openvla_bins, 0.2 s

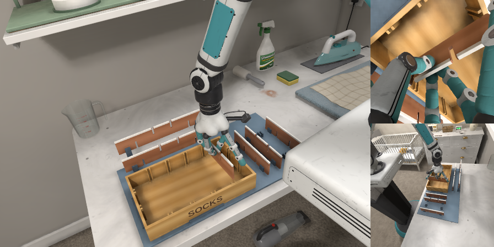R 95 82 822, 15 81 56, -89 36 -28, 1, tips 0 -8 146, 100 -33 140, 5 7 147, -6 7 146, -100 -33 140. Camera 712, -13 -78 -61

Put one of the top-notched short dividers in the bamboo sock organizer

128 131 131 128 127 129 16 128 128 128 128 128 128 128 128 128 128 128 128 128 128 128
